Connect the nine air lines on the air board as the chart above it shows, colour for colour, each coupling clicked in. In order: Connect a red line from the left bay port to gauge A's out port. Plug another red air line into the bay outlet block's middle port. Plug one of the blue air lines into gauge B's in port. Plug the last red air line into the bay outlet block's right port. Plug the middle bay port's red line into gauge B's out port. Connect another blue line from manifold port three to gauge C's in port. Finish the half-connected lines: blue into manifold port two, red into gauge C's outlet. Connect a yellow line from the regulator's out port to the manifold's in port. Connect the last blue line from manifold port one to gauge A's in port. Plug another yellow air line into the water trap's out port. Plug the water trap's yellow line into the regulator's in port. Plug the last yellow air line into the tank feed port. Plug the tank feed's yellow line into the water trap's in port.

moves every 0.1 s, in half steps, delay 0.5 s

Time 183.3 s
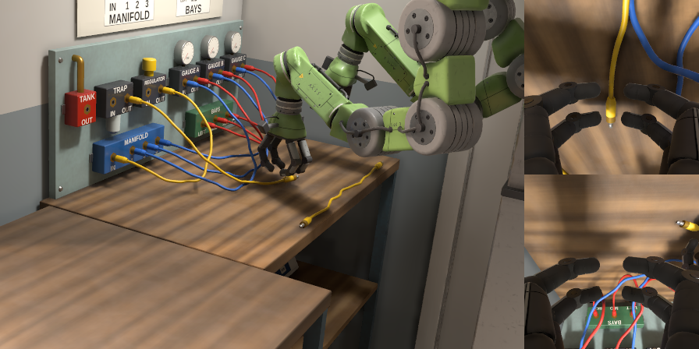C518 R546609707473595514455500411023t519481631i518519631m482519630r482481631e621590669 L522640668500600499429501571023t518519631i518481631m482481631r482519631e563592605

L500504498
hold
Lt500498500i500503500m500503500r500498500
Lt500496500i500505500m500505500r500495500
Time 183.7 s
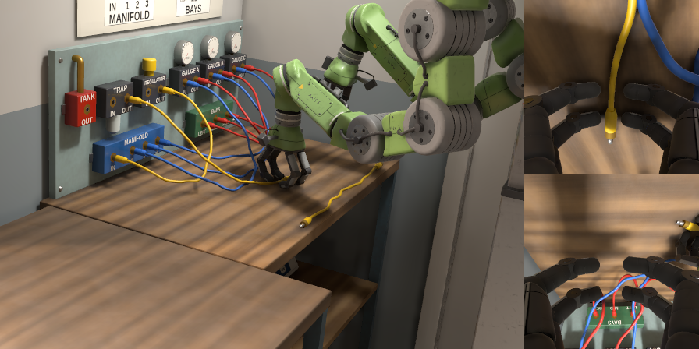C518 R546609707473595514455500411023t519481631i518519631m482519630r482481631e621590669 L522644668500600500429500571023t518519630i518481631m482481630r482519630e563594604

Lt500496500
Lt500496500i500505500m500504500r500496500
Li500504501m500504501r500496501
Lt500497501i500504501m500499501r500500501
L502504496500500500500t500497500i500505500r500501500
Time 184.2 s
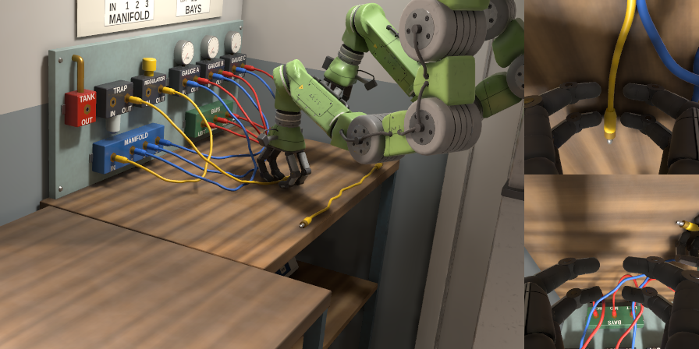C518 R546609707473595514455500411023t519481631i518519631m482519630r482481631e621590669 L521644668500600500429500571018t518517630i518483630m482483630r482517630e563594604

L502504496t500496500i500505500m500499500
Lt500496500i500505500
Lt500496500i500505500
Lt500496500
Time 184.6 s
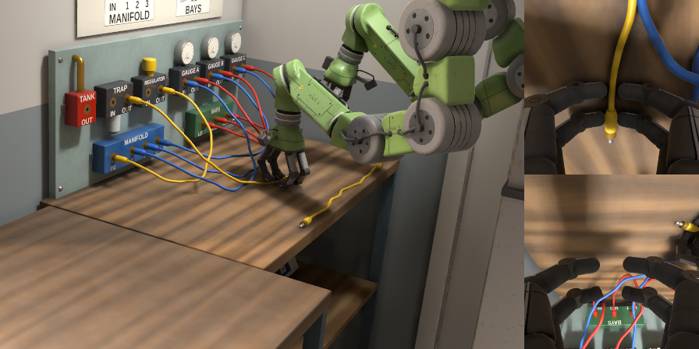C518 R546609707473595514455500411023t519481631i518519631m482519630r482481631e621590669 L521644668500600500429500571009t518513631i518488631m482486631r482514631e563594604

Lt500497497i500506496m500506497r500494497
Lt500489492i500518488m500518490r500482490
Lt500482486i500527478m500527481r500474481
Lt500481485i500528476m500528478r500473479
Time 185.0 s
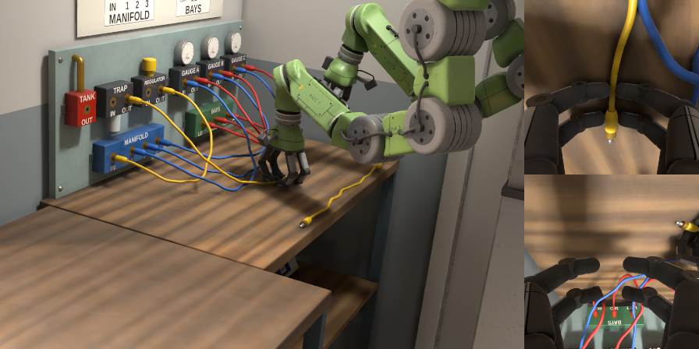C518 R546609707473595514455500411023t519481631i518519631m482519630r482481631e621590669 L521644668499600500429500571003t518510631i518491631m482485631r482515630e563594604

Li500528477m500527479r500473480
Lm500527480r500474481
Lt501482487
hold
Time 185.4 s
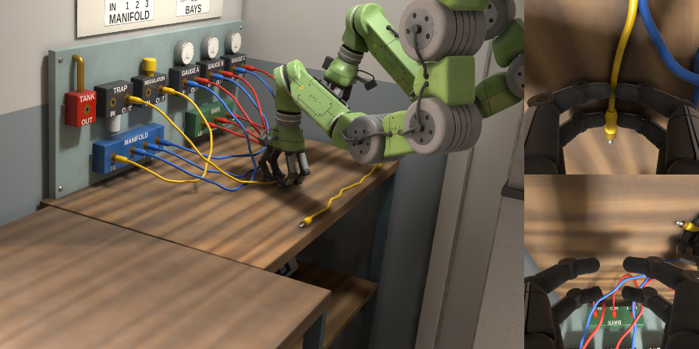C518 R546609707473595514455500411023t519481631i518519631m482519630r482481631e621590669 L521645668500600500429500571000t518509630i518493630m482488629r482512629e564594604

hold
L500492498
L500480498
L502460498
L502442498502500502500
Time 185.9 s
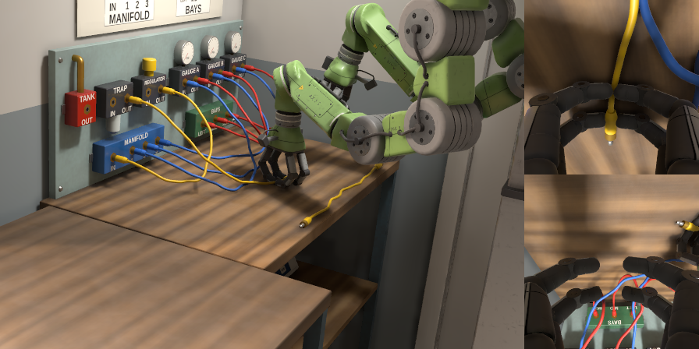C518 R546609707473595514455500411023t519481631i518519631m482519630r482481631e621590669 L522645668500600500429500571000t518509629i518494629m482488629r482511628e564594604

L500420498507498505500
L500402498515498510500
L497386496515494510500
L491380495513488508500e496456501
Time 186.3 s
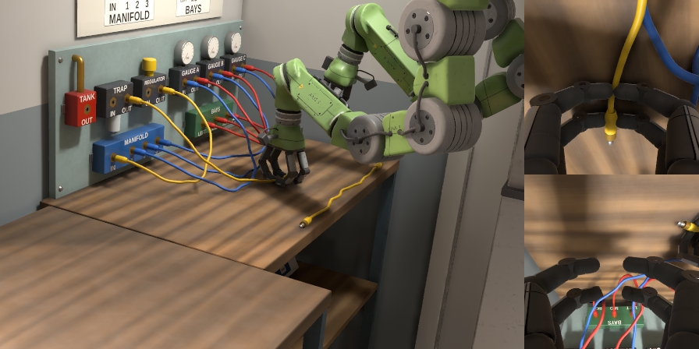C518 R546609707473595514455500411023t519481631i518519631m482519630r482481631e621590669 L521642667500600500429500571000t519509629i518494629m482488629r482511628e564592604

L479388493513480506500e487462510
L467404494514470504500e480468514
Re500502500 L455428492512458499500e474470513
L445446489513450496500
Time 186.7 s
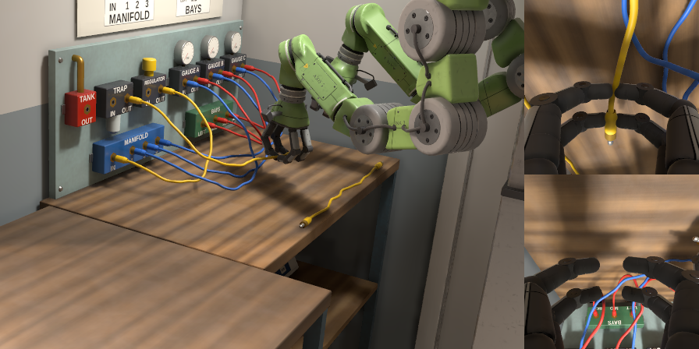C518 R546609707473595514455500411023t519481631i518519631m482519630r482481631e621590669 L521624668494600508428491569000t519509629i518494629m482488629r482511628e565585602

L437464488509444489500t500481486
L433470488506438485500i500526479e455468519
L431474487502436482500
L429476489499436478500
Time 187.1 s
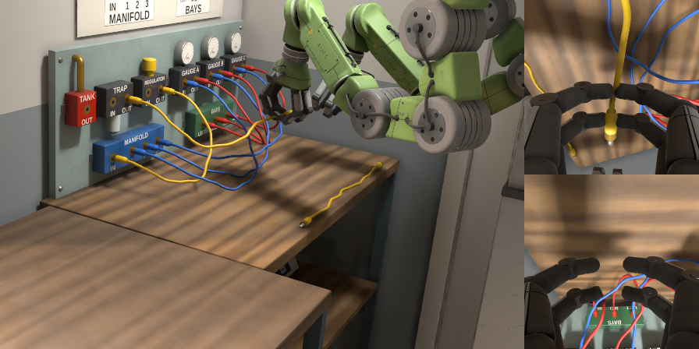C518 R546609707473595514455500411023t519481631i518519631m482519630r482481631e621590669 L517603667489598515420482557000t519509629i518494629m482488629r482511628e563580603

L431478489497436475500
L431480487499436478500
L431484487499436478500
L433490488498436480500i500526479
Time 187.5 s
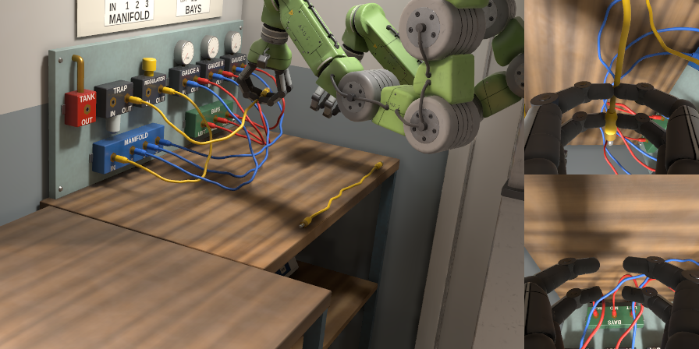C518 R546609707472595514455500411023t519481631i518519631m482519630r482481631e621590669 L501593665491598517401488512000t519508629i518495628m482488629r482511628e552570607

L431492487498436482500r500473481e434474512
L431498487498438482500e432486510
L437510488499444488500
L445520491503450494500
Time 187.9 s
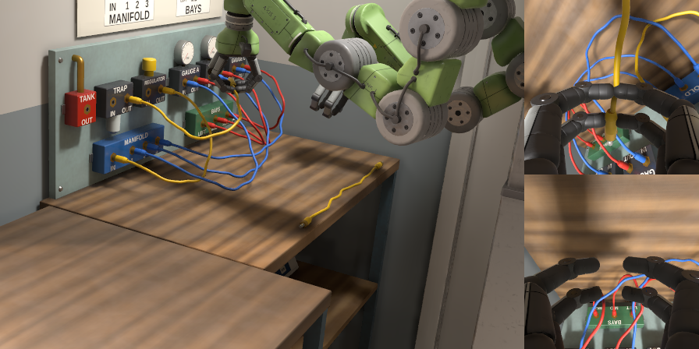C518 R546609707473595514455500411023t519481631i518519631m482519630r482481631e621590669 L486589663502599512407507464000t519508629i518495628m482488629r482511628e539555611

L458534495504462499500
L470538498504476500500m500528480
L479536503502488500500
L483526508
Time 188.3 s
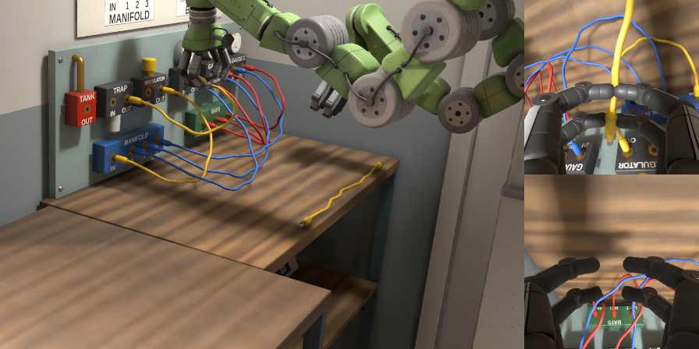C518 R546609707473595514455500411023t519481631i518519631m482519630r482481631e621591669 L473588661511599513431517430000t519508629i518495628m482488629r482511628e528550613

L487514506
L493506505
hold
hold
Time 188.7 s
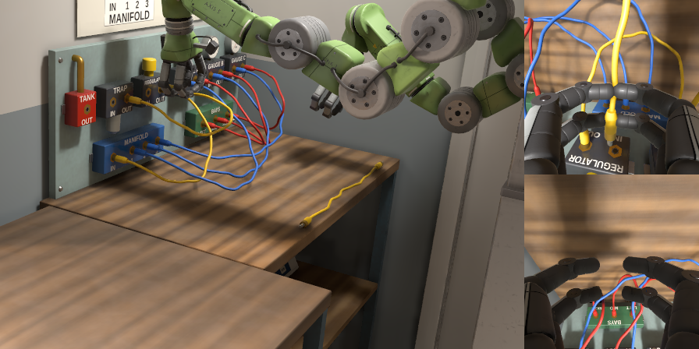C518 R546609707473595514455500411023t519481631i518519631m482519630r482481631e621590669 L462595660511598517455521413000t519508630i518495628m482488629r482511628e521552612

L502498498
hold
Lt499481485
hold
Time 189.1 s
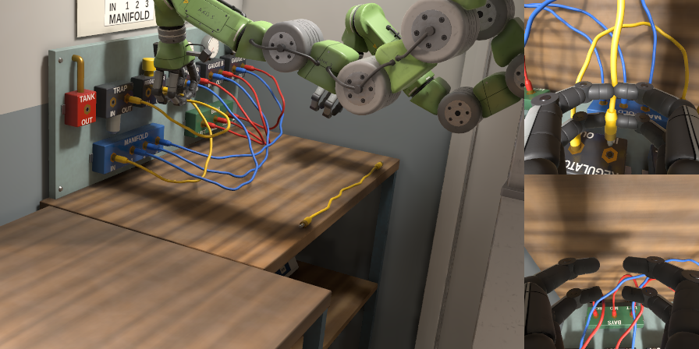C518 R546609707473595514455500411023t519481631i518519631m482519630r482481631e621590669 L459599661511598518457521412000t519508630i518495628m482488629r482511628e518553613

L498500502
L487500506
L483498508500498500500
L483498506
